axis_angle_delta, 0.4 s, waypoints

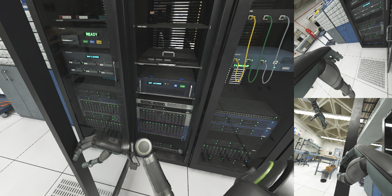R 527 5 850, 19 85 -50, 48 36 80, 28, tips 18 33 148, 25 78 149, 5 79 149, -15 78 144, -33 82 130. L 443 408 1182, 0 0 -100, -100 0 0, 114, tips 18 13 147, 25 -124 148, 5 -124 149, -15 -125 145, -33 -123 122. Camera 129 -46 1331, 72 -45 -53, -53 -85 0

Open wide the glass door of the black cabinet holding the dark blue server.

right position: 6.6 5.5 2.2; rotation: -0.29 -0.81 0.51 21.3; gripper: 2.8; thumb: 0.0 -0.1 0.0; index: 0.0 0.1 0.0; middle: 0.0 0.0 0.0; ring: 0.0 0.1 0.0; little: 0.0 0.0 0.0
left position: 0.0 0.0 0.0
